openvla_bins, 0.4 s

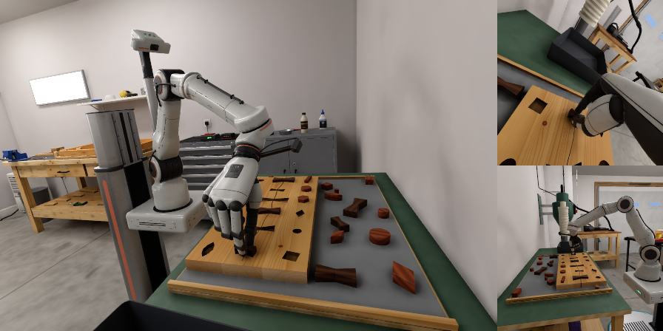R -8 177 558, 9 98 20, -48 22 -85, 0, tips 21 50 176, 23 79 179, 9 64 89, -14 61 80, -31 59 72. Base. Camera 369, -10 -96 -25

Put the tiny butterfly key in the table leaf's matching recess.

128 128 128 128 128 128 10 128 125 128 128 131 128 128 128 128 128 128 128 128 128 128 128 128 128
